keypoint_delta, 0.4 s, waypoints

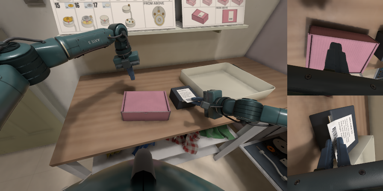R 252 377 368, -32 57 76, -14 -82 56, 9. L -57 307 469, 21 98 1, 98 -21 2, 0. Base. Head 0 43. Camera 469, 0 68 73, 100 0 0

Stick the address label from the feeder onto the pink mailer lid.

R499501501499493504501507495 L500500501504500499496502498 B500500500
